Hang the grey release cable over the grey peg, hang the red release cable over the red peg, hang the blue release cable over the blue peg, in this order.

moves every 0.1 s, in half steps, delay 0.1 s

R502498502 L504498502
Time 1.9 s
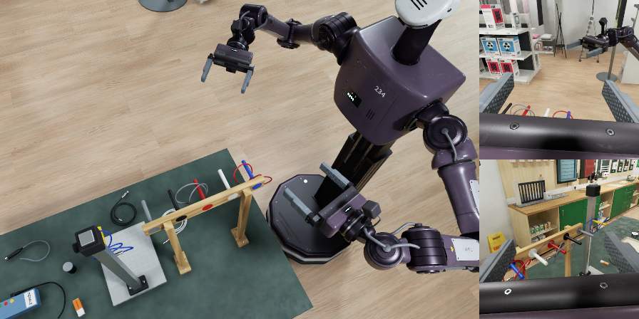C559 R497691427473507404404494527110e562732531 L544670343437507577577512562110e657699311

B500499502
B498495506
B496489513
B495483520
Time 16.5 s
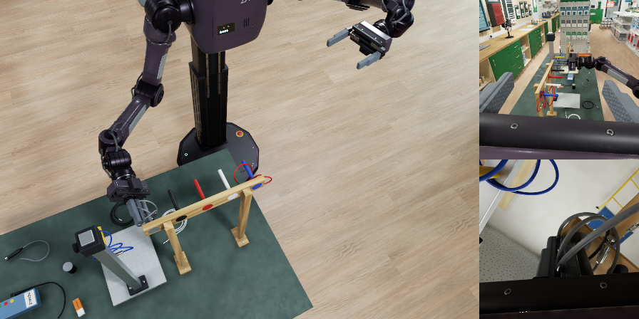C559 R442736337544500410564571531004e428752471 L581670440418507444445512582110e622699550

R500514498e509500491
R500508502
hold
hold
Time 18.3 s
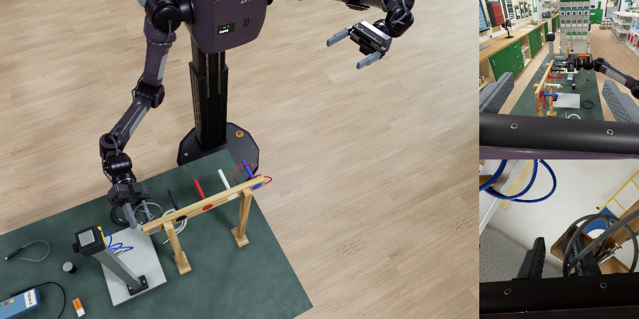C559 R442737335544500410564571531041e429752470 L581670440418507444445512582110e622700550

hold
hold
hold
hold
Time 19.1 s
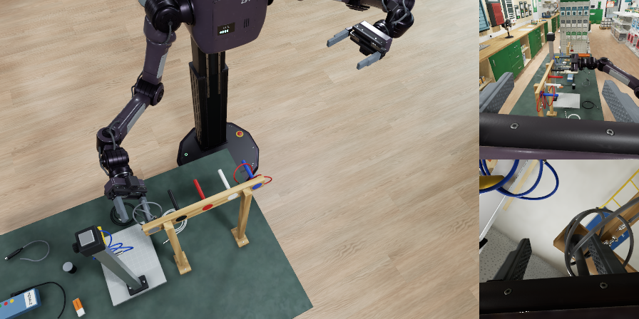C559 R437737344544500410564571531070e427754477 L581670440418507444445512582110e622700550

R463498583e495510560
R467498582e501508558
R488500575498500506500e507508559
R514500571493498515500
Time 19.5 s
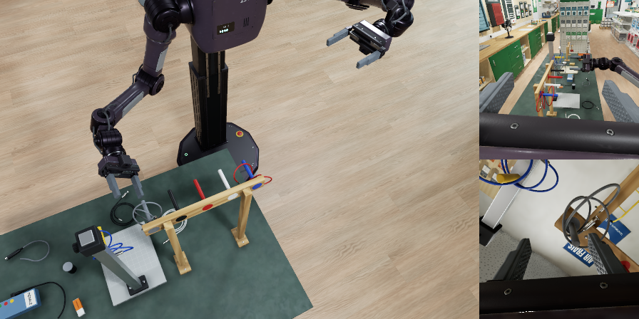C559 R431737362544500410562572530070e427756491 L580670440418507444445512582110e622699550

R541498560488498525500
R562496547483500531500
R577498542483500533500
R581498541483500533500e544504548
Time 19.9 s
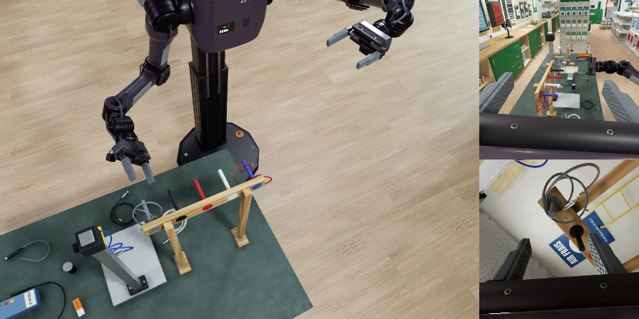C559 R443737373544500410545587522070e433757505 L581670440418507444445512582110e622699550

R579498541483500533500e546500546
R577500540483500533500e544496548
R577500540483500533500e542492548
R579498541483498533500e542490546
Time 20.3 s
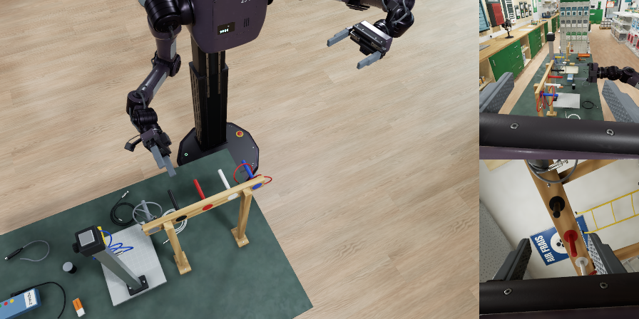C559 R461737382544500410521597510070e442756516 L581670440418507444445512582110e622700550

R579498541483498533500e524486548
R577498540483500533500e502482550
R577500540483500533500e480480545
R577500540483500533500e467482535
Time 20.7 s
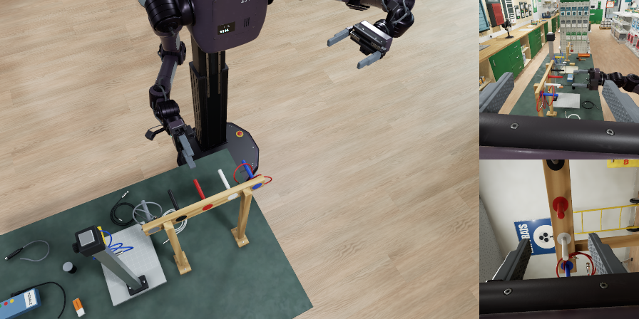C559 R476737389544500410499600499070e445754524 L581670440418507444445512582110e622699550

R577498540483500533500e482486529
R577500540483500533500e488488519
R577498540483500533500e497492514
R579500539483500535500e494498504
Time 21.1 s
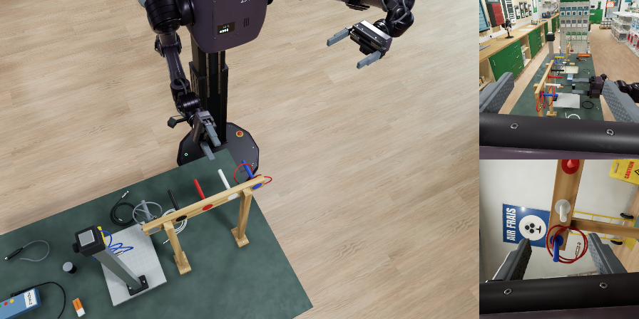C559 R496737399544500410471595485070e440749533 L581670440418507444445512582110e622700550

R577498536483500535500e502502498
R572498528483500533500e507508487
R564498507483500533500e509520463
R555500486485498533500
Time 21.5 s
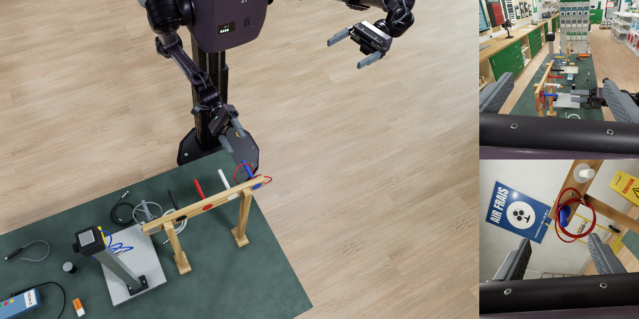C559 R513736404543499410448581474070e441751529 L581670441418507444445512582110e622700550

R540500471488498527500
R525498470491500517500
R509498483495500510500
hold
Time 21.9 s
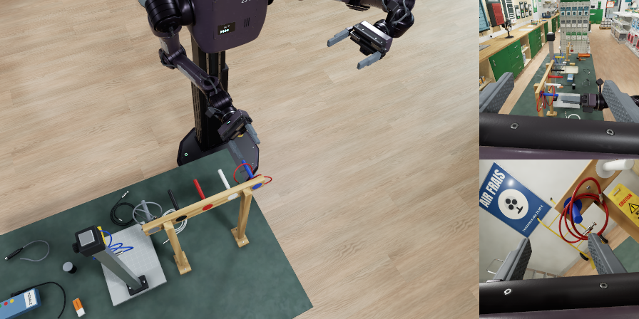C559 R520737399544500410436571469070e445755521 L581670440418507444445512582110e622700550

hold
hold
hold
hold
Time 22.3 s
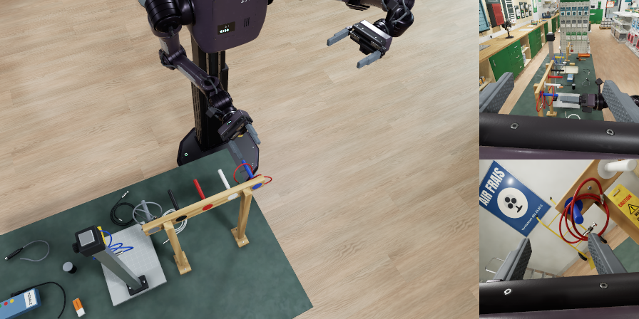C559 R519736399544500410436570469070e445755521 L581670441418507444445512582110e622700550

R496500498
hold
hold
R496498502
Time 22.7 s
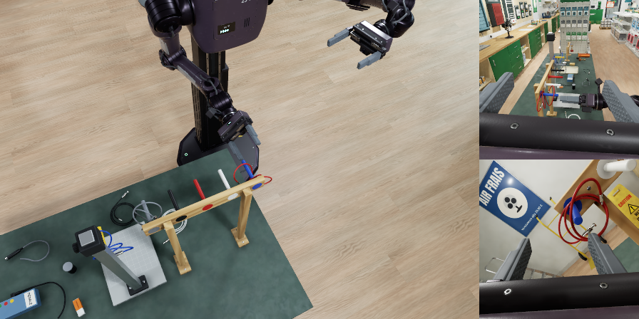C559 R519737398544500410436570469070e445755521 L581670440418507444445512582110e622700550

hold
hold
R506498480
R515498459
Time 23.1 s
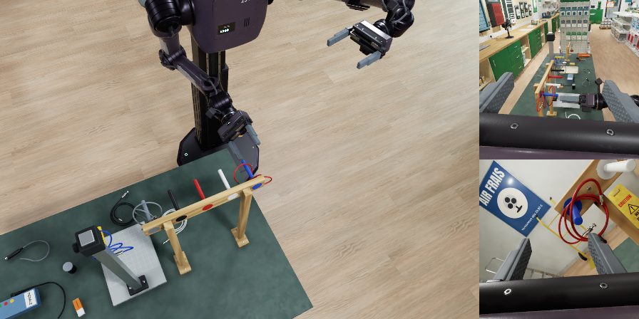C559 R519737398544500410436570469070e445755521 L581670441418507444445512582110e622700550

R520500447
R523500444
R525498444500502498500e542508447
R522498448e540504451
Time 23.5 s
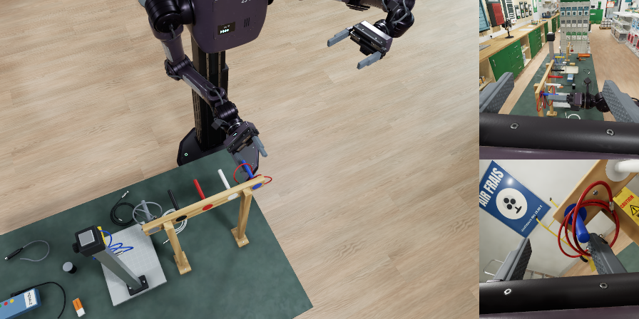C559 R525737386544500410436571469070e451758510 L581670440418507444445512582110e622700550

R515498463500500500500e527502460
R508498477
R503498482
R503498486
